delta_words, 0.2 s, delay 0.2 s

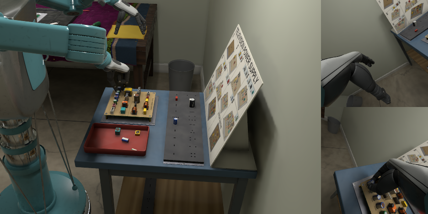R -143 609 1025, 0 100 0, 88 0 47, 1, tips 15 36 124, 16 58 125, 7 45 63. L -122 485 1293, 0 100 0, -99 0 -11, 96, tips 15 12 123, 21 -106 124, 4 -106 125. Base. Camera 654, 1 56 83, 100 -2 0

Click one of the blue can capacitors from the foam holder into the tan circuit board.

R down 9 close 1t503524490i504478490m500500499 L right 0 B500500500
